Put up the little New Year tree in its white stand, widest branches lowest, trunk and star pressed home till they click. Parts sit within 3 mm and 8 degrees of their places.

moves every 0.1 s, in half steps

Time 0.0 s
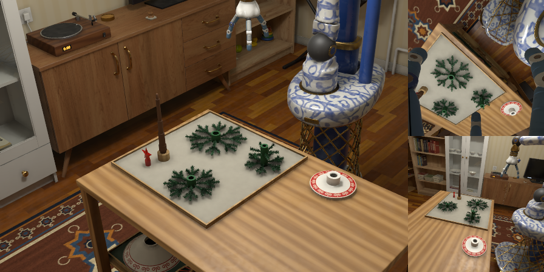C531 R526690736500600500586500449142t500418647i571541647m429541647e604625761

hold
B502495500
B506483500
B510469500
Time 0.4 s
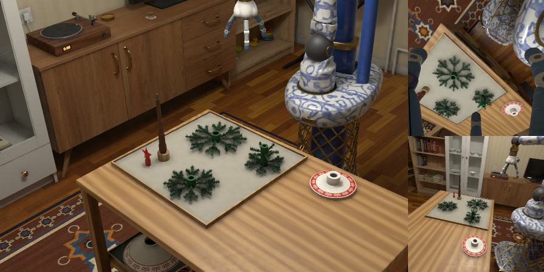C531 R522690737500600500586500449142t500418647i571541647m429541647e601625761

B512462500
B511466500
B506478498
hold
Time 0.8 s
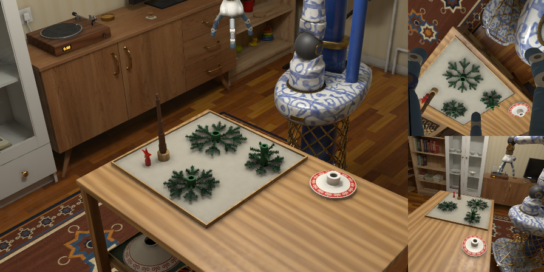C531 R510690740500600500586500449142t500418647i571541647m429541647e585625762

hold
hold
hold
hold
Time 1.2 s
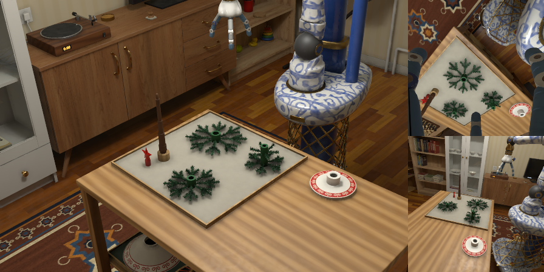C531 R510690740500600500586500449142t500418647i571541647m429541647e583625761

hold
hold
hold
R485504490498506501500t500503500i497498500m503498500
R475506478498514501500t500509500i492496500m507496500
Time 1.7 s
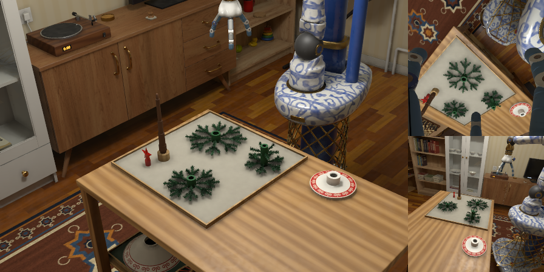C531 R510690740500600500586500449142t500418647i571541647m429541647e583625760

R465506464496524499500t500512500i490494500m510494500
R459506457493530498500t500510500i491495500m509495500
R454506453491534498500t500507500i491495500m509495500
R450506447492536500500t500506500i491495500m509495500
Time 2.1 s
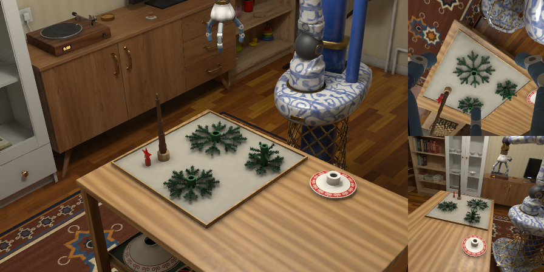C531 R502691731500600496573498431119t500432647i558534647m442534647e575625753

R453506449492536500500t500505500i491495500m509495500
R453506449492538500500t500506500i491495500m509495500
R453506451492538500500t500507500i491494500m509495500
R455506450492538500500t500508500i491494500m509494500
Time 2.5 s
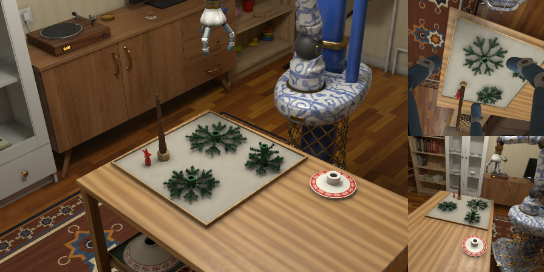C531 R493692720498600491551494414097t500440647i547527647m452528647e567626747

R456506452492538500500t500508500i490494500m510494500
R456506452492538500500t500508500i491495500m509495500
R456506454492538500500t500508500i496498500m504498500
R456506454492538500500t500508500i497498500m503498500
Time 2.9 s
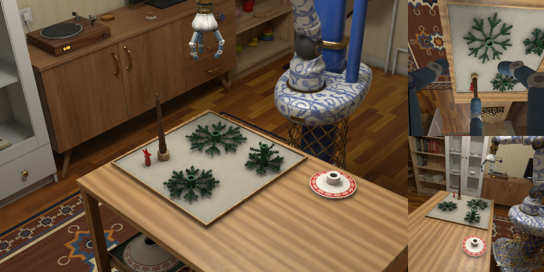C531 R486693711495599487529489405077t500448647i538522647m462522647e560629740

R456506454492536500500i499500500m501499500
R456506454492536500500t500511498i483491496m517490496
R458506453492538500500t500502500i499500500m501500500
R458506453492538500500t500509499i492495498m508496498
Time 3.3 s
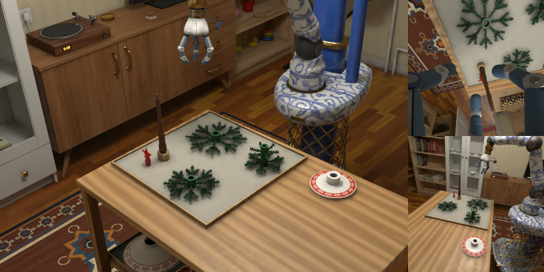C531 R476694700491598483498483401055t500460646i529517646m471516646e554632735

R458506453492538500500t500499500i507504501m493504501
R456506454492538500500t500499500
R456506452492538500500
R454506453492536500500
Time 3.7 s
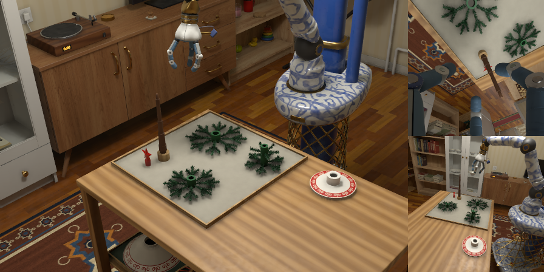C531 R468694691486597481471478407065t500459646i534520646m465520646e548636729

R454506453492538500500
R453506451492538500500
R453506449492538502500
R452506447492536502500
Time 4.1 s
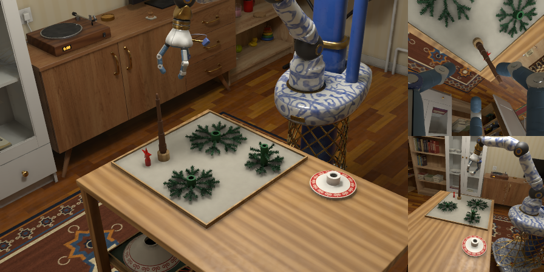C531 R460695682482596480450474418066t500459646i535521646m465520646e542643722

R452504445492536500500
R447504444492538500500
R448506448494534500500
R456504452494528502500
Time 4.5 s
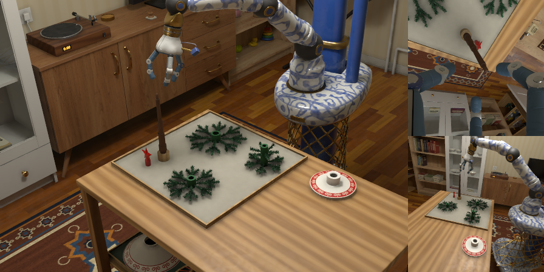C531 R451696671476595481430470436066t500459646i535521646m465520646e533654715

R462502461494522502500
R472500472496514501500
R479500483
R487498489499502502500
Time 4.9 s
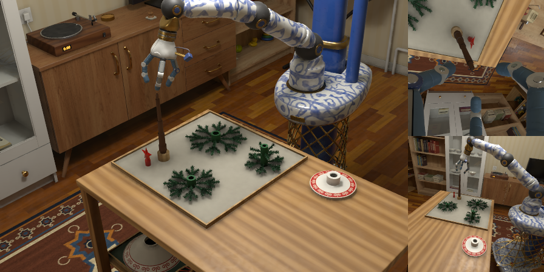C531 R446697665473595482422468447066t500459646i535521646m465520646e527662712

hold
R490498494500500500500
hold
hold
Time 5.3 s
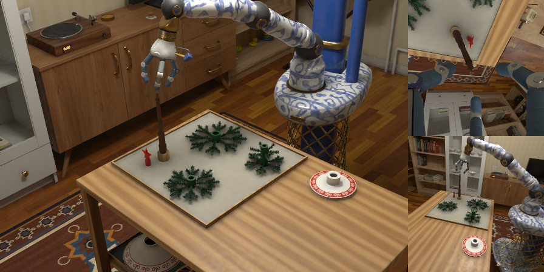C531 R445697665472594482422467448066t500459646i535521646m465520646e527661712

hold
hold
R488500493
R485502492
hold
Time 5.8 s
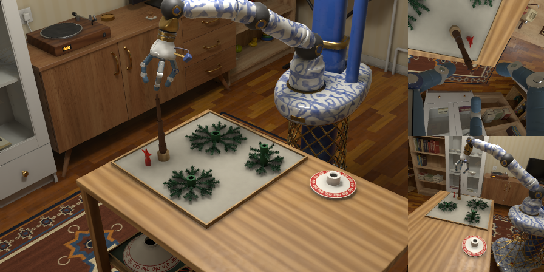C531 R445697665472594482422467447066t500459646i535521646m465520646e527662712

hold
R490498494
hold
R488504493t500504500i497498500m503498500
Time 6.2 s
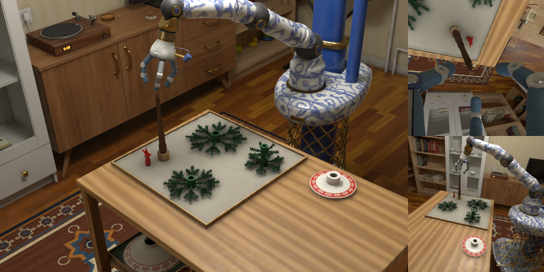C531 R445697665472594482422467447066t500459646i535521646m465520646e527662712

R488520493499500502500t500509500i492495500m508495500
R490540494497500505500t500512500i490494500m510494500
R495556497497500505500t500507498i490494497m510495497
R494566500497502503500t500501500i499500500m501500500
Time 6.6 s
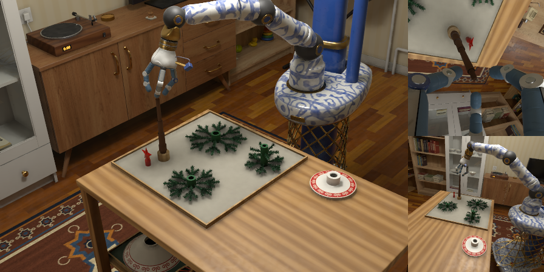C531 R445706665470593480423464448043t500470646i525514645m475514645e531657712

R493572498t500501500i499499500m501500500
R495574495t500518494i479488491m521488491e542474486
R495570495t500501501i499499501m501499501
R493560498t500497502
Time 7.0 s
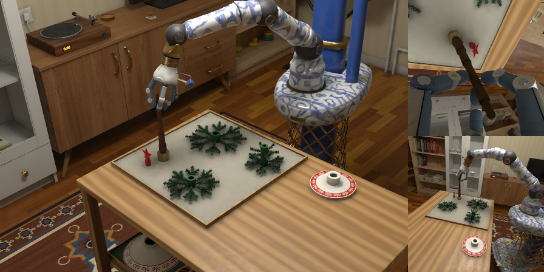C531 R445721665469593479422463449026t500476645i517510644m483510644e534657710

R494546500t500492503
R495536497
R495528495
R493522498
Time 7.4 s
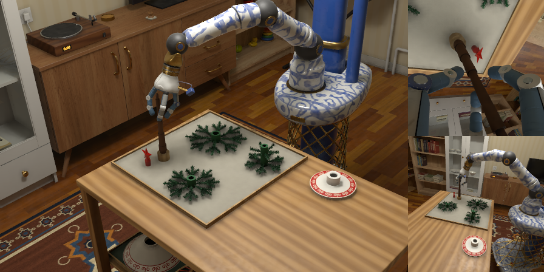C531 R445727665469593479422463449041t500471646i525514647m475514647e533658709

R493514498
hold
hold
hold
Rt500503500i496498500m504498500
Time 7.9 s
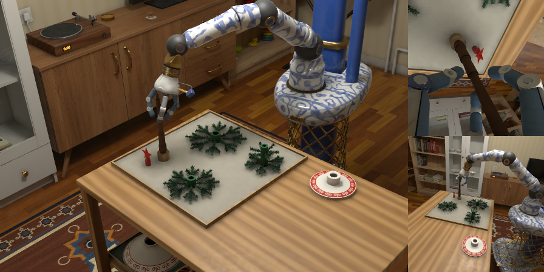C531 R445728665469593479422463449041t500471646i525514647m475514647e533658708

Rt500509500i491495500m509495500
Rt500511500i489494500m511494500
Rt500511501i489494500m511494500
Rt500504500i498499499m503498499
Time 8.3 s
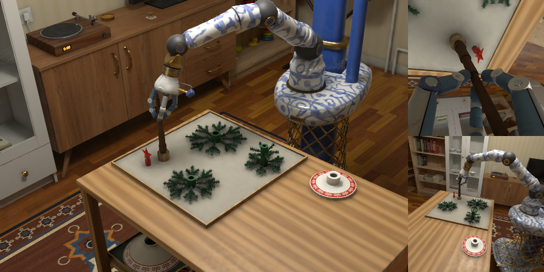C531 R445728665469593479422463449016t500483647i514508647m486508647e533658709

Rt500504498i493496497m507496497
Rt500504500i496498500m503498500
Rt500502499i498498499m502499499
Rt500505498i494496497m507496497
Rt500509495i488493492m512493492
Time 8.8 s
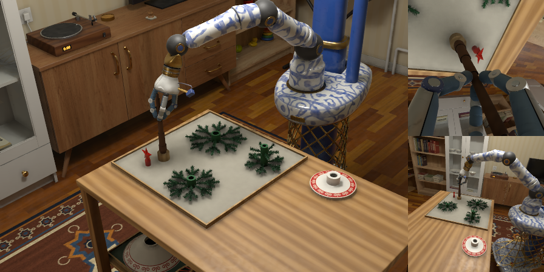C531 R445728665469593479422463449011t500486646i512507646m488507646e533658709

Rm512493492
Ri488494493
Rm511494494
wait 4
R493502496
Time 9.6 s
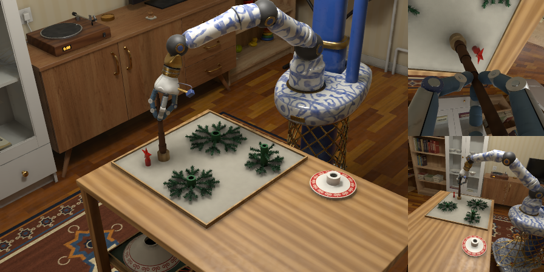C531 R445728665469593479422463449010t500487645i511506645m489506645e533658708

hold
hold
R495482495
R498464494500498500500
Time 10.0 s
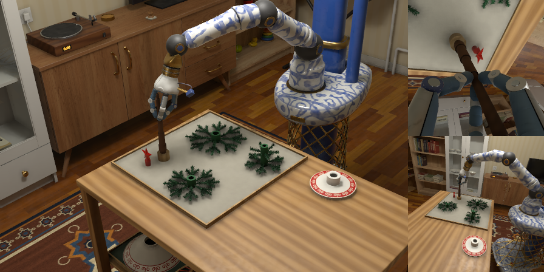C531 R445727665470593479422463449010t500487645i511506645m489506645e533658709

R512454491500496500500
R529454486502492499500
R556462478502488499500
R578470473502484499500
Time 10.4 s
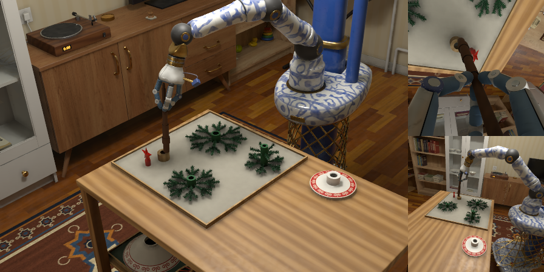C531 R452718662471593478426463444009t500487645i511506645m489506645e539652710

R589476467504482499500
R594476466503480497500
R596476465503480497500
R595476468503480497500i489495494m512495494
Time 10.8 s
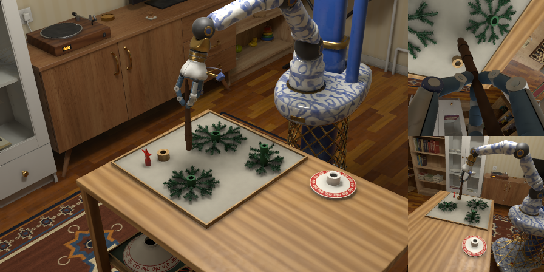C531 R473712655474593476434464434009t500487645i511506645m489506645e552642713

R596476465503480497500
R594478466503480497500
R594480466503480497500
R596482465501480498500
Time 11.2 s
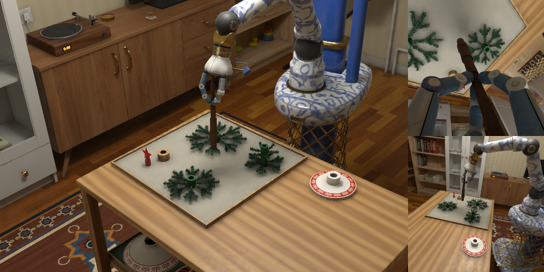C531 R494707648479594474444466424009t500487645i511506645m489506645e563636717

R596486465501480498500
R598490465503478497500
R598494465503478497500e554480523
R598496465503480497500
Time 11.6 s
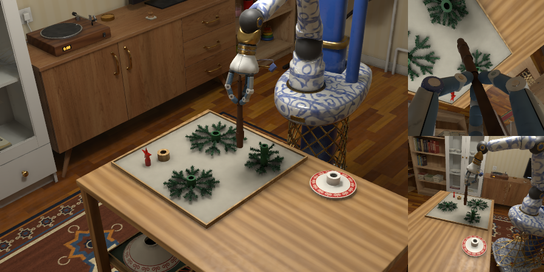C531 R516704641484595473456468416009t500487645i511506645m489506645e571632721

R598500465503480497500
R596504465501480498500
R598508465501480498500
R599510467503480497500
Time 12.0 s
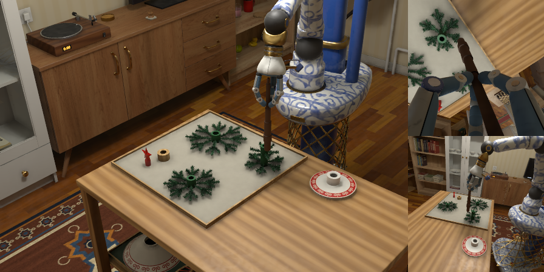C531 R538704634488595472469470410009t500487645i511506645m489506645e577631723

R598514465503478497500
R598518465501478498500i488496494m512495493
R598518465501480498500
R598518465503480497500
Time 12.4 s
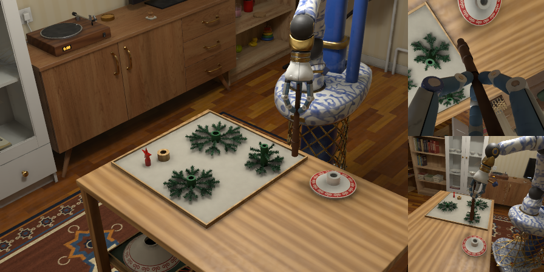C531 R559707627494596472482471406009t500487645i511506645m489506645e581632721

R597518467503480497500
R593518468501480498500
R585516470501482498500
R572514474501484498500
